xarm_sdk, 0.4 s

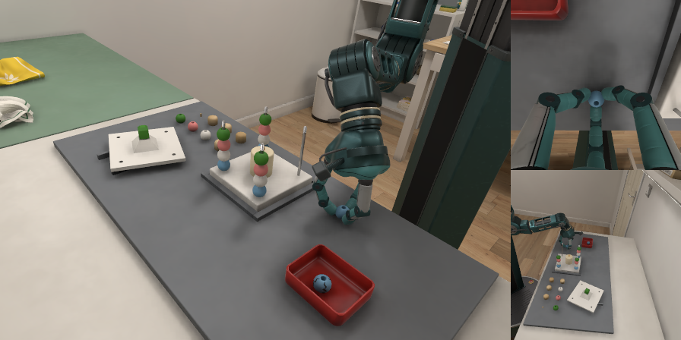R 259 356 33, 0 0 -100, 22 -98 0, 19, tips 0 -17 152, 16 9 151, -15 9 151. Base. Camera 425 835 429, -1 -83 -56, -100 -2 5
arm.set_servo_cartesian([259.4, 355.7, 33.3, 179.8, 0.0, 12.6])
arm.set_gripper_position(110)
arm.move_thumb(0.0, -17.5, 151.6)
arm.move_index(16.1, 9.3, 151.4)
arm.move_middle(-15.3, 8.8, 151.4)
base.move(0.0, 0.0, 0.0)

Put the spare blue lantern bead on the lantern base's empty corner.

arm.set_servo_cartesian([260.7, 354.3, 61.8, 179.8, -0.1, 11.9])
arm.set_gripper_position(26)
arm.move_thumb(0.0, -4.6, 145.2)
arm.move_index(-0.5, -0.2, 142.1)
arm.move_middle(1.1, -0.5, 142.0)
base.move(0.1, 0.0, 0.0)
